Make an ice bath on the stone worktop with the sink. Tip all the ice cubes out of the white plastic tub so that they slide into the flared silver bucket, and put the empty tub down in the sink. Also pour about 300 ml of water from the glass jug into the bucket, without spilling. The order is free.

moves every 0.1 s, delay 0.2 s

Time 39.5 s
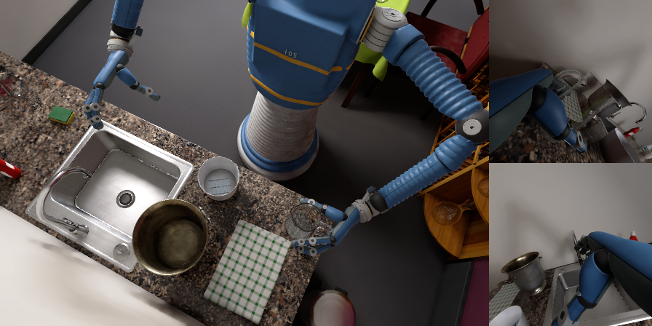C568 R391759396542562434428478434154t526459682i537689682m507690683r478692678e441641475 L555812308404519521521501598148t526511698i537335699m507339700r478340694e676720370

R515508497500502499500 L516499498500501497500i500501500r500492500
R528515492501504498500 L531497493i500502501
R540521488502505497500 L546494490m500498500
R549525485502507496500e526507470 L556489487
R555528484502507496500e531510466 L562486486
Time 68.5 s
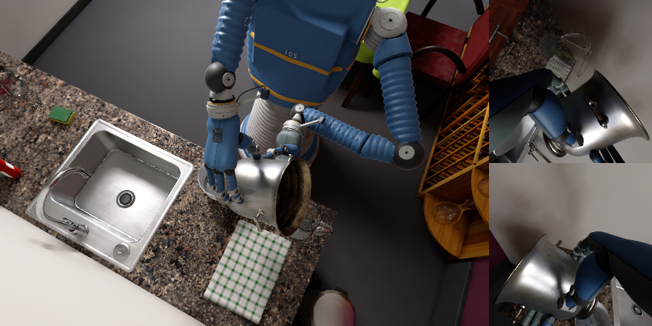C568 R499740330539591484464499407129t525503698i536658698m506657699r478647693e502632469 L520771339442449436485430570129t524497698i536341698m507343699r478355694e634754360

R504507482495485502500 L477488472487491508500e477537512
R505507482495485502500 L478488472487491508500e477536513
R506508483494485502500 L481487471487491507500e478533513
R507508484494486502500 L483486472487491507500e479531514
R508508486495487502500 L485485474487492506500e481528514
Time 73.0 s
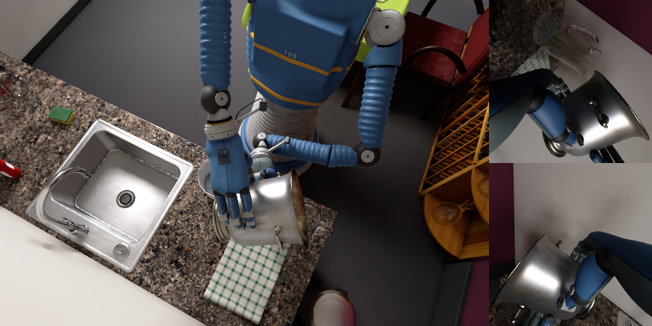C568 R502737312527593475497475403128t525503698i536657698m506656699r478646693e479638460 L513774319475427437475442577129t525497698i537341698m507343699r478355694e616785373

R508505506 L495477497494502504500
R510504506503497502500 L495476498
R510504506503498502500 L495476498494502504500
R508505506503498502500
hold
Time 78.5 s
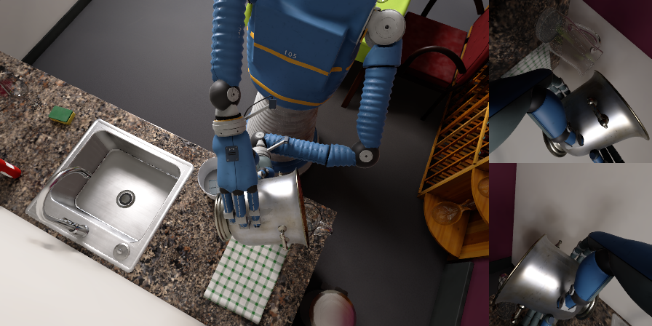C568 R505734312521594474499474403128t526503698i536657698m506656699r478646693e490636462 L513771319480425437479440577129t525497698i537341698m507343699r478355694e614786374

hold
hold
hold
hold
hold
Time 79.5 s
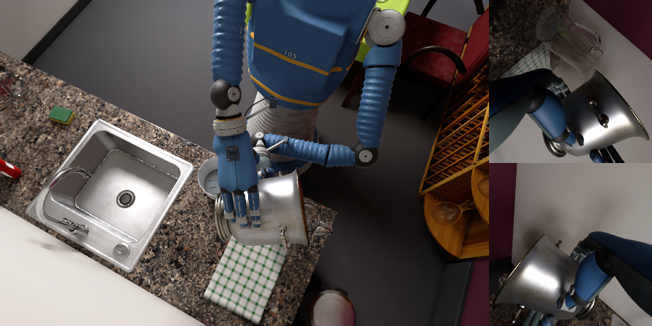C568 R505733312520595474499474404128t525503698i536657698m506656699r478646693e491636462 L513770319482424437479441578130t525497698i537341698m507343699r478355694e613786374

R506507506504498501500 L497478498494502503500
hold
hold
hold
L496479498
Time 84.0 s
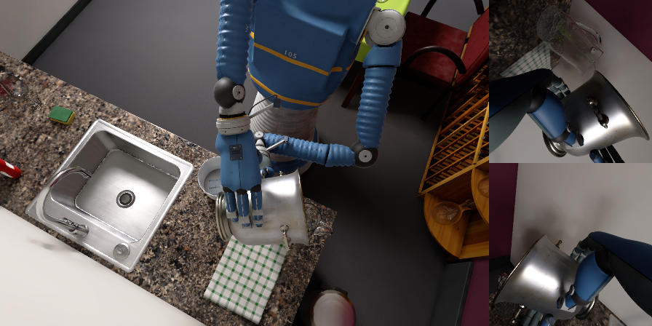C568 R506732312518595474500474403128t526503698i536657698m506656699r478646693e495635463 L513770319483424437481440578130t525497698i537341698m507343699r478355694e613786374

hold
hold
hold
hold
hold
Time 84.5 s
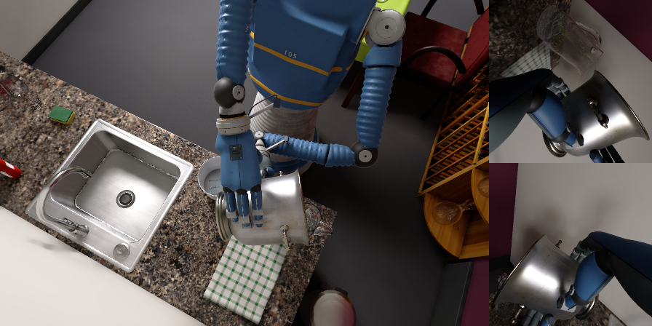C568 R506732312518595474500474403128t526503698i536657698m506656699r478646693e495635463 L513770319483424437481440578130t525497698i537341698m507343699r478355694e613786374

hold
hold
hold
hold
hold
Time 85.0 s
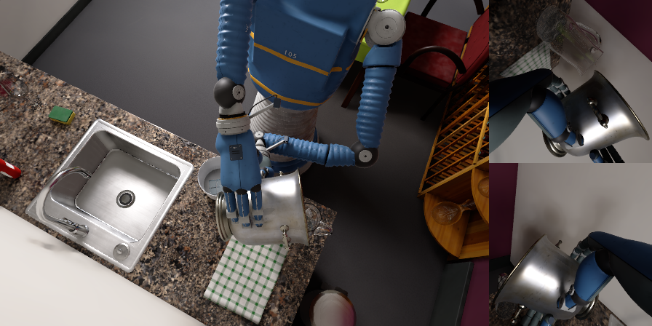C568 R506732312518595474500474403128t526503698i536657698m506656699r478646693e495635463 L513770319483424437481440578130t525497698i537341698m507343699r478355694e613786374

hold
hold
hold
hold
hold
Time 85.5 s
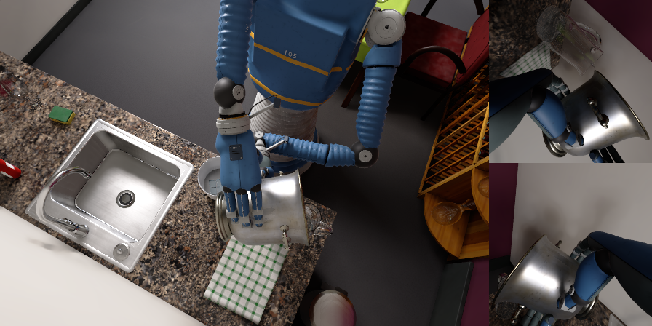C568 R506732312518595474500474403128t526503698i536657698m506656699r478646693e495635463 L513770319483424437481440578130t525497698i537341698m507343699r478355694e613786374

hold
hold
hold
hold
hold
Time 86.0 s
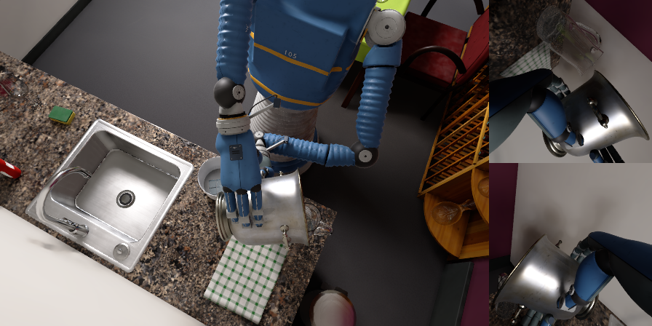C568 R506732312518595474500474403128t526503698i536657698m506656699r478646693e495635463 L513770319483424437481440578130t525497698i537341698m507343699r478355694e613786374

hold
hold
hold
hold
hold
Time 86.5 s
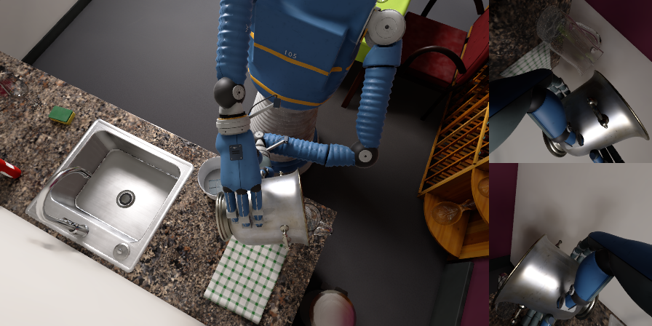C568 R506732312518595474500474403128t526503698i536657698m506656699r478646693e495635463 L513770319483424437481440578130t525497698i537341698m507343699r478355694e613786374

hold
hold
hold
hold
hold
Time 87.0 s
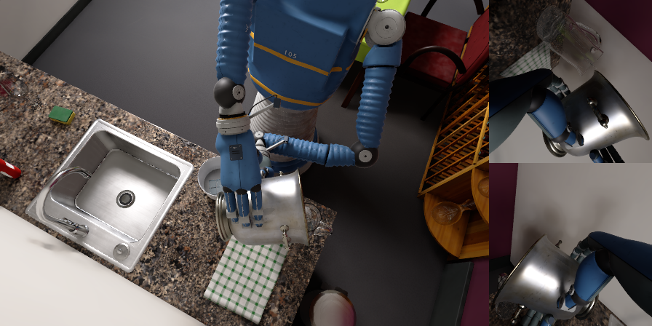C568 R506732312518595474500474403128t526503698i536657698m506656699r478646693e495635463 L513770319483424437481440578130t525497698i537341698m507343699r478355694e613786374

hold
hold
hold
hold
hold
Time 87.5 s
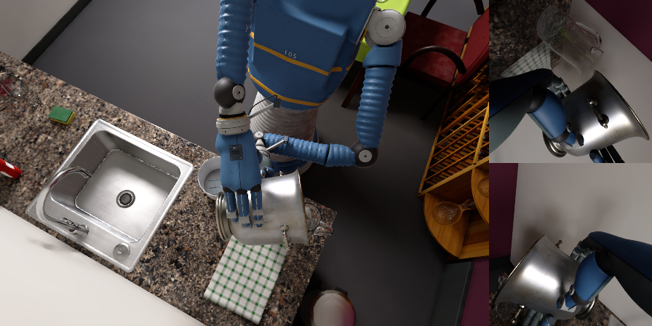C568 R506732312518595474500474403128t526503698i536657698m506656699r478646693e495635463 L513770319483424437481440578130t525497698i537341698m507343699r478355694e613786374

hold
hold
hold
hold
hold
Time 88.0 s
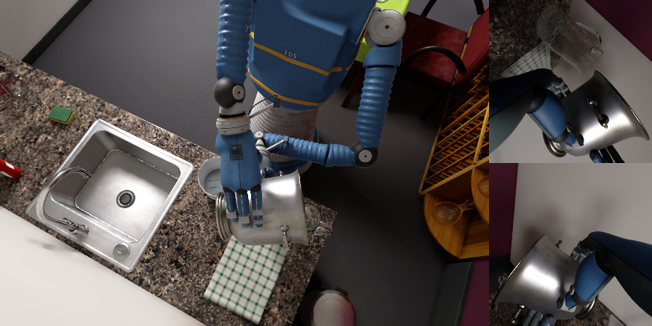C568 R506732312518595474500474403128t526503698i536657698m506656699r478646693e495635463 L513770319483424437481440578130t525497698i537341698m507343699r478355694e613786374

hold
hold
hold
hold
hold
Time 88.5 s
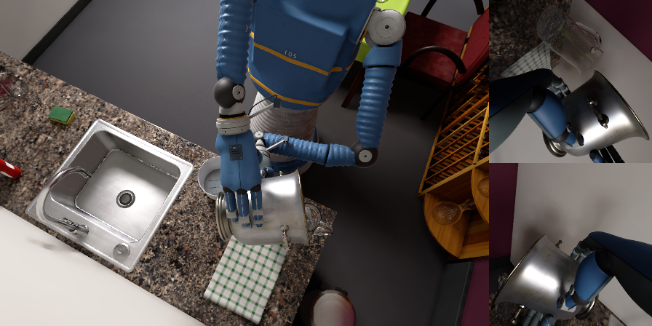C568 R506732312518595474500474403128t526503698i536657698m506656699r478646693e495635463 L513770319483424437481440578130t525497698i537341698m507343699r478355694e613786374

hold
hold
hold
hold
hold
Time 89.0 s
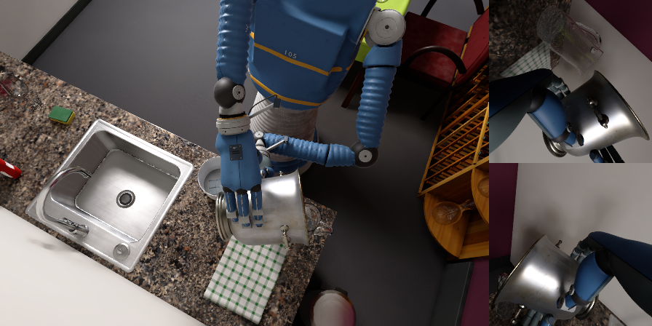C568 R506732312518595474500474403128t526503698i536657698m506656699r478646693e495635463 L513770319483424437481440578130t525497698i537341698m507343699r478355694e613786374

R500514506504498497500 L496483498494502499500
R495518506504498493500e473515482 L496486498494502496500
R490522507504498490500e460517480 L496489499495502492500
R487523507504499488500e454519481 L496489500495503490500
R486522510505500487500e459519483 L495479501496504489500
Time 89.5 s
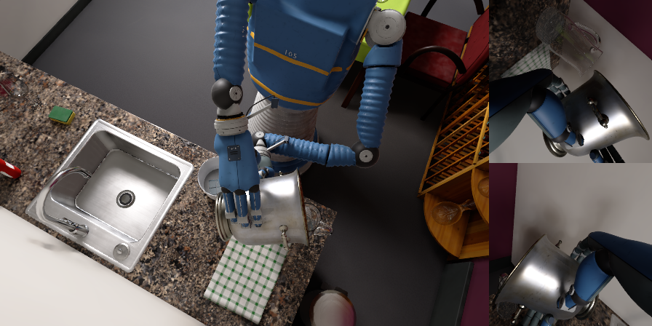C568 R504734312522594475498474403128t526503698i536657698m506656699r478646693e488636462 L513771320479425437478440577130t525497698i537341698m507343699r478355694e614785373

R488520513506501486500e465518485 L496477504496505489500
R489518517507503486500e473515488 L497475509497507489500
R491519520508503486500e478513489 L498475512498508489500
R492519522508504486500 L498475514498509489500
R493518523508504486500 L497474515498509489500
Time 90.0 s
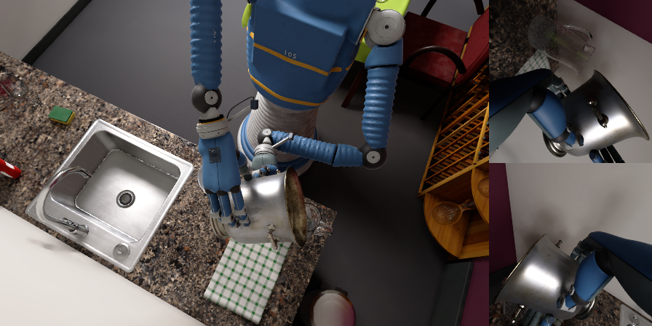C568 R497738314537590476489479403128t526503698i536657698m506656699r478646693e472638462 L513772323463433435472442576130t524497698i537341698m507342699r478355694e622782371

R495517526507504485500 L498474516498509489500
R497516528507504485500 L498473518498510489500
R498516531506504484500 L500473519497510489500
R500516533506504484500 L500472520497511488500
R501516534506504483500 L500472521497511488500
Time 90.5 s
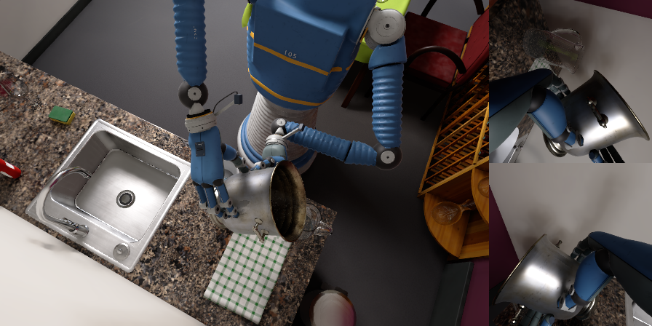C568 R492740322551583477476488404128t525503698i536657698m506656699r478646693e459638467 L515771330445446436469442576130t524498698i537341698m507342699r478354694e633776368

R502515534505503483500e456517507 L499472521497511488500
R501516533504503483500e448524508 L497473519496511488500
R499517530503503483500e439534509 L494474516495511488500
R495518525501502483500e433545509 L487476511494510489500
R492520520500502483500 L482479506493510489500
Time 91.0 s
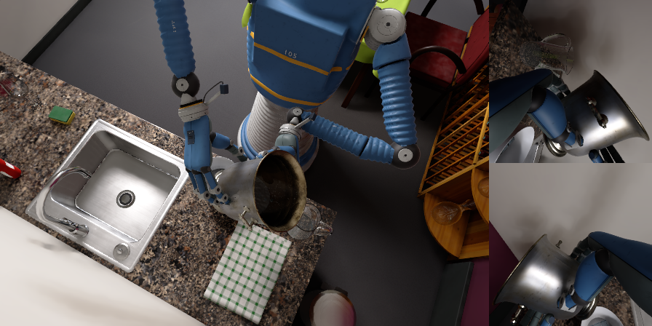C568 R488743333563572473464497407128t525503698i536658698m506656699r478646693e434644476 L517768339428461442467446577130t523498698i536341698m506342699r478354694e644767366

R491520515498501484500 L476481500492510490500
R489521511497500485500 L473483496491509491500e501485495
R487521509495500485500 L470485494491509492500e498485494
R486522508494500485500 L469486493490510492500e497484494
R485522507494501485500 L467486492490510491500e495480492
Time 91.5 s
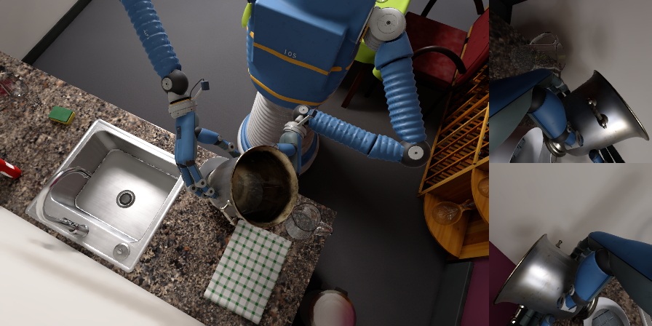C568 R478748336573559465456501410128t525503698i536657698m506656699r478646693e401675485 L512767339418473450464455582130t523498698i536341698m506342699r478354694e647760365

R484522506493501485500 L466486491490511490500e493479493
R484521504493501485500 L465485490490511490500e493479493
R485521502493500485500 L464486489490511490500e492477492
R487520499492500485500 L465486488490511490500e491478493
R489519496492500486500 L466486486490510490500e491476492
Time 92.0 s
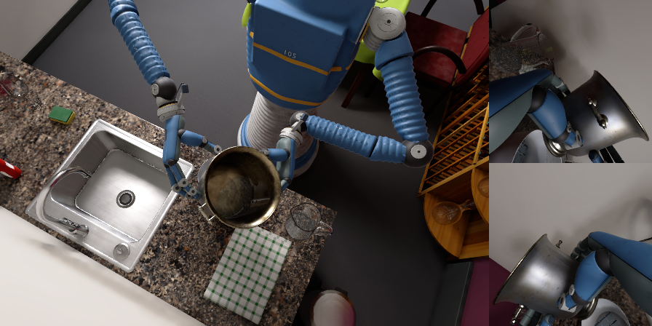C568 R466754336578543454449502414128t525503698i536658698m506656699r478646693e386710495 L502768335410483459465468588130t523498698i536341698m506342699r478355694e646754362

R493519492491500486500 L468486483490510490500e492476493
R495517487491500486500 L470485480489510491500e493478494
R497516481490500487500 L471486475489510491500e493479495
R498516476490499487500 L471487471489510491500e492479495
R496517472489499487500 L469488467489510490500e487475494
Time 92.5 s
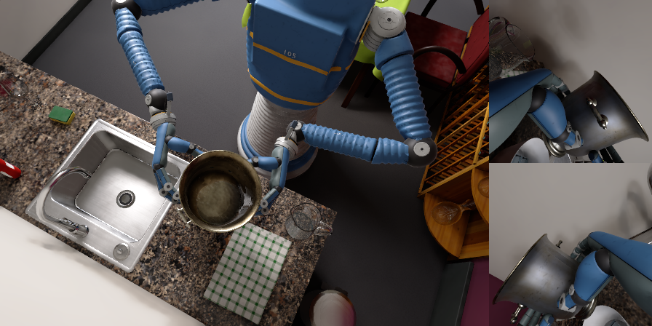C568 R455761331580525445443502418128t526503698i536658698m506656699r478646693e384739499 L493767326406494467468483593130t523498698i536341698m506342699r478355694e645746360

R494519469489499488500 L466492466490510491500e477469492
R491521469490499489500 L462497467491509492500e470471491
R488522470492499492500e520523464 L459504471493508494500
R487523472495498494500r500498500e516503462 L457510475495507496500
R485521474e513488460 L455514479496507498500
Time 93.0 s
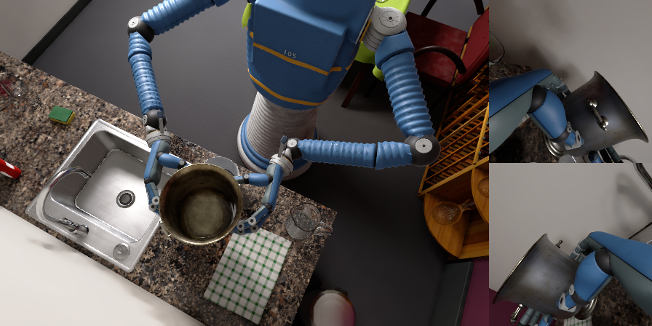C568 R445769319579508440440501420128t526503698i536658698m506656699r478646693e391761493 L484770311404503473472497596130t523498698i536342698m506343699r478355694e639736357

R485521476497497498500e512481458 L455516481
R485522477 L455519483
R485522477498497500500 L455520484499506501500
R486521477 L455520485
R488520478 L458520486
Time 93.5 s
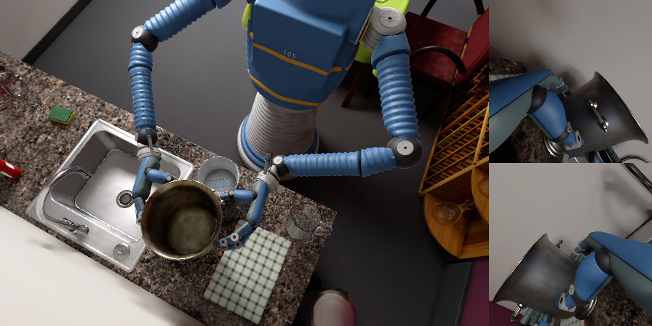C568 R432781309578503438438501422128t526503698i536657698m506656699r478646693e395760484 L470779300403505475475500597129t523499698i536343699m506344699r478355693e625740356

R493520481 L462520489e458526507
R498519484499496501500 L468520492e460526507
R504520487e527497456 L474520496
R510520489e528501459 L479519499
R514517492e527503462 L483516501
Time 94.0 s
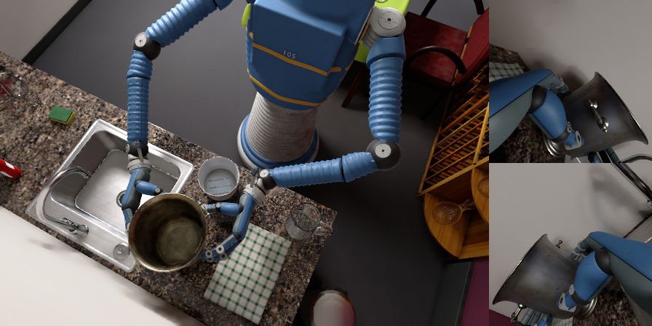C568 R421792302578504437437501422128t526503698i536657698m506656699r478646693e400758474 L460791293403504476476499597129t524499698i536343699m506344699r478355694e613748358

R516513494e526505466 L486512503
Re522504471
L488497506
R519495498
hold
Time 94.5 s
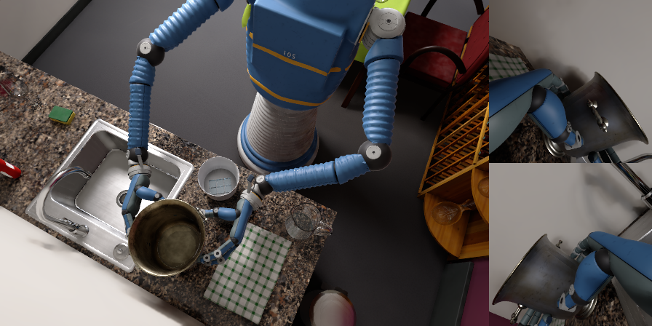C568 R420799301577504437437501423128t525503698i536657698m506656699r477646693e403759469 L459798291403504476476499597129t524499698i536343699m506344699r478355694e610753359

hold
R519495498 L489492507
R520498499 L490496509
R521502502 L491500511
R522505503 L491503512
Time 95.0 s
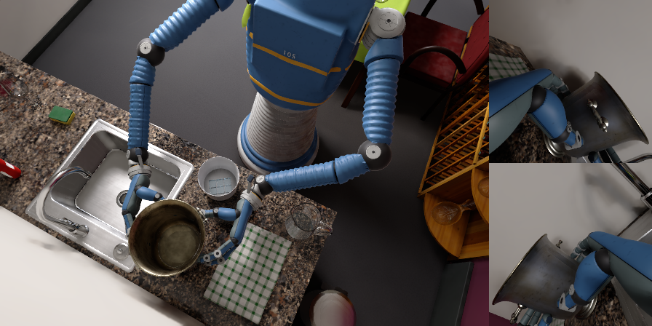C568 R420799301577504437437501423128t525503698i536657698m506656699r477646693e403759469 L459799291403505476476499597129t524499698i536343699m506344699r478355694e610753359

R521506503 L491503512
R520504502 L490502511
R520503500 L490500509
R520504500 L489501509
R518505499 L490501508
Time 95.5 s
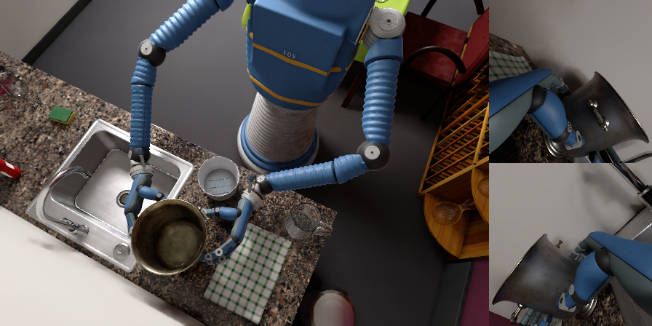C568 R421802302577504437437501423128t527503698i536657698m506656699r478645693e404761470 L460802292403504476476499597129t526499698i536343699m506345699r478355694e610755360

R512503501 L494499507
R506502503 L501498505
R498500505e515500480 L509496503
R491498506e514499482 L515494501
R491497506 L514494500t500494500i500508501m500505500
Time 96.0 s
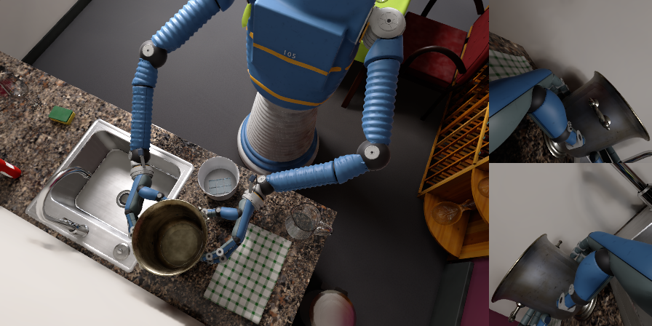C568 R420803302578503438438500422125t527503698i537655699m507653699r478645693e405762468 L461803293403504477477499597126t527498698i537346699m507347699r478355694e611755360

Rt500504500m500498500r500499500 Lt501496500i500505500
Ri500496500m500498500 Lt500498500i500503500m500501500r500501500
Rt500496499i500500499m500501500r500504500 L502503500t500506500i500499500m501500500r500496500
hold
Ri500502500m500501500 Li500499500m500499500
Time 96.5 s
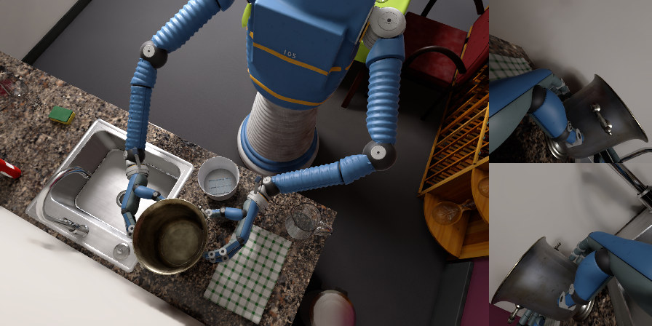C568 R418803304580503440440500420114t527507698i537646700m507647699r478644693e406761467 L464802293402504479479500598115t527494699i537353700m507353700r478355694e615754359

hold
R502497502
R499497505 L508497504
R494497511 L518495508500501500500
R489496518500501500500 L526490515
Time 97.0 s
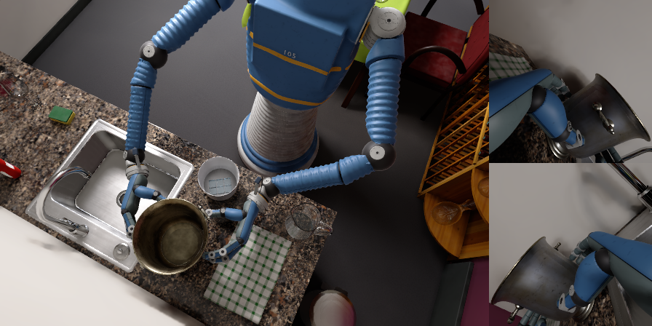C568 R418803304580503440440500420120t527503698i537648700m507648699r478648693e406761467 L464803293402504479479500598120t527498699i537352700m507352700r478352694e615755360

R486495525499503501500i500499500m500499500 L529482522500502500500
R486493532497505501500t500495500i500504500m500504500r500505500 L527471529500503500500
R487491539496507501500t500499500i500499500m500499500r501500500e483514540 L525461535500504499500e534478495
R490489546494509500500t500492500i500507500m500507500r500507500e483524553 L523453540499505499500e535474497
R493486553492511501500t500497500i500502500m500500501r500499500 L522448543499506499500e536472498
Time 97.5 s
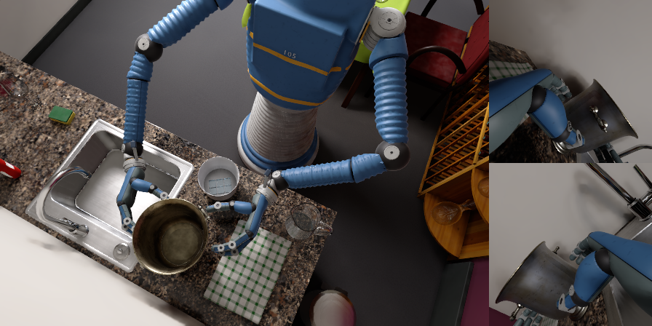C568 R412801313577503436436498423125t527500698i537650700m507650699r478651693e398761479 L474796301402505480480499598120t527498699i537352700m507352700r478352694e627748358

R495484558490512501500t500492500i500508500m500509500r500508500e490532564 L522445544499506499500e534469498
R496482560489513501500t500496500i500504500m500501500r500502500e492525561 L522445544499506500500e533468500
R499482561489513501500t500493500i500508500m500509499r500510500e495520557 L521445544499507500500e532468501
R502484560490513501500i500506500m500501500r500503500 L521445544499507500500e532468503
R510487558494512502500t500494499i499502501m500510500r500509500 L523445542499507499500e534468505
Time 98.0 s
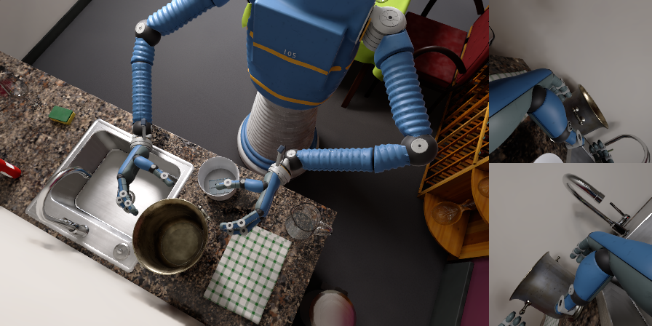C568 R408795334564498423423488437141t526491698i537659700m507656699r478657694e392772509 L482777319401508486486500599120t527498699i537352700m507352700r478352694e642735358

R518489555498511502500t500493499i500506499m500510500r500509500 L527446539499506499500e537469507
R528491552502509503500t500494499r500508500e499502529 L534452526499506499500e542465511
R536492548506507504500t500493497i500509496m500508497r500507498 L544461507499506499500e547456516
R541494544509506505500t500494497i500509496m500507497r500507496 L552472487499506499500e552453521
R545496543511505505500t500492496i500511495m500507496r500507496 L558482472500506499500e551454525
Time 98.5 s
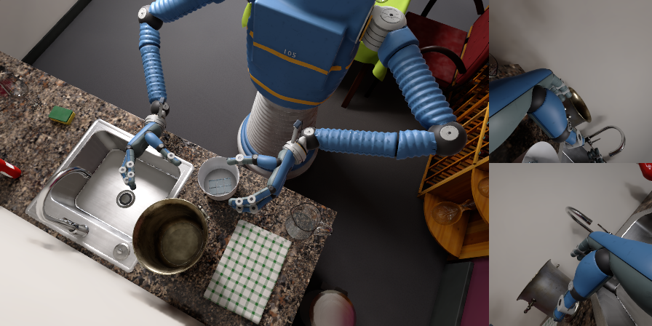C568 R413792355549500413414485452154t526481696i537666699m507669699r478670693e390774531 L493757332401510492492501600120t527498699i537352700m507352700r478352694e657720361

R547498541513504505500t500499499i500506497m500502499r500502499 L560488463500505499500e549460527
R549499540514504505500t501494496i500512494m500506496r500506496 L561491459500504499500e545466528
R549499535515504505500t500501500i500509496m501500500r501500500 L561492458500504498500e542477528
R550502527517503504500t500491495i500514492m500508495r500508494 L561493459500503498500e545493529
R550503516518503504500t500499499i501506496m501500500r500501500 L561493459500502498500e546507529
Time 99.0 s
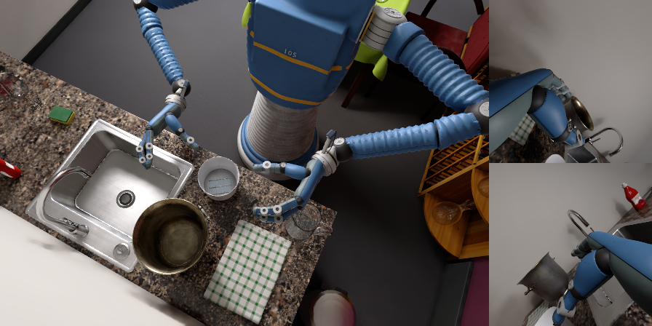C568 R429792372539520410410487458154t527474692i537671697m507678694r478678688e386763540 L516752320401511500500501600120t527498699i537352700m507352700r478352694e678705373

R550505505520502503500t500493495i500510492m500509494r500509494 L560493458500502498500e544520528
R547506498519501503500t500498497i500504496m500502498r500502498 L556494461500502498500e538526525
R539505495517500502500t502489493i500511491m500510491r500508493 L548495467e529526520
R532504495514500502500t497492495r500507494 L540496473500500498500e522524516
R526503496512500501500 L533495478499500499500e516523512
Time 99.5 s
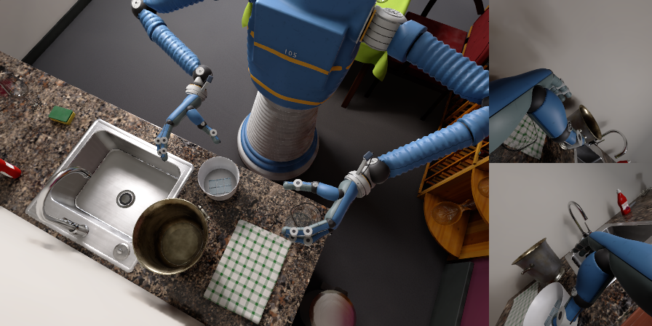C568 R447795376532543416408493461154t527466687i537684688m507684689r478685683e386764528 L538750305401513506506500600120t527498699i537352700m507352700r478352694e696712385

R523502497510500501500t499497498 L529495481e510520508
R519502497508500501500 L526496483
R516501497507500501500 L524497484500499500500
R514501498506500501500 L521497486500500500500
R513501498506500501500 L520496486
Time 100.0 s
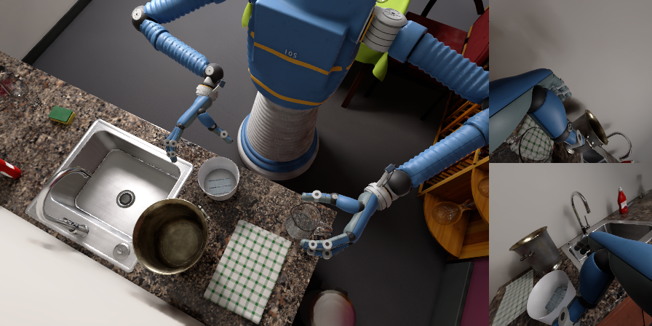C568 R456797375531554422408497462154t526459683i537690683m507690683r478691678e388766515 L550749297401514507507501600120t527498699i537352700m507352700r478352694e702720390

R513501498507500501500 L520496487500501499500
R515501497507501501500 L522496486
R515500498507501501500 L520496487
hold
hold
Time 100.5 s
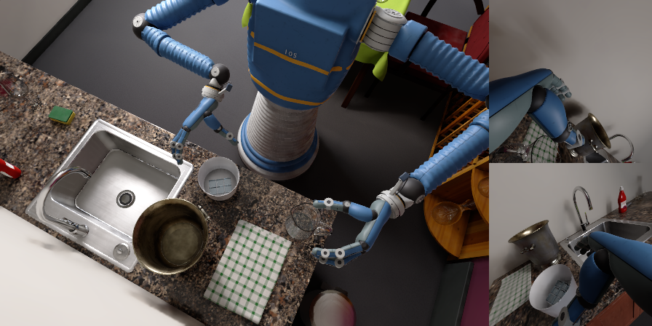C568 R462798374529562427407499462154t526459682i537690683m507690683r478691678e390767504 L559749291401515508508501600120t527498699i537352700m507352700r478352694e703715392

hold
hold
hold
hold
hold
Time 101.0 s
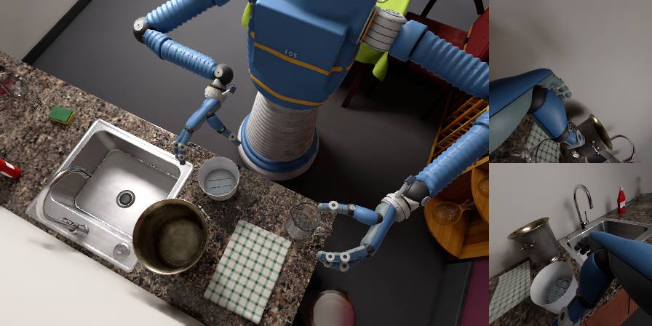C568 R463799374529563428407500463154t526459682i537690683m507690683r478691678e391767502 L560748290401515508508501600120t527498699i537352700m507352700r478352694e703714392

hold
R501499501 L500499502
L500499502
hold
hold
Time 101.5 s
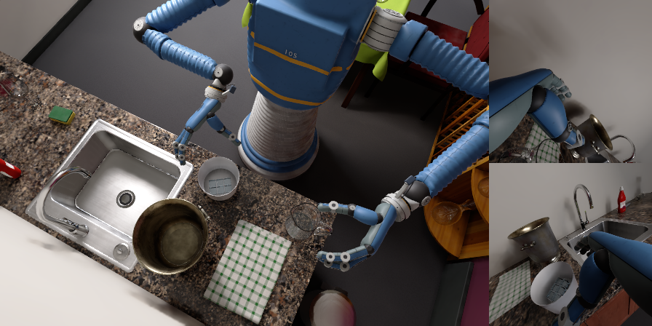C568 R463799373529563428407500463154t526459682i537690683m507690683r478691678e391767502 L560749290401515508508501600120t527498699i537352700m507352700r478352694e703714392

hold
R503506493
R506513484t500503501i500497502m500497503r500497502e510512485
R511523473i500497501m499500500e516519477
R514529466t500503501i500496503m500498502r500497503e520522472
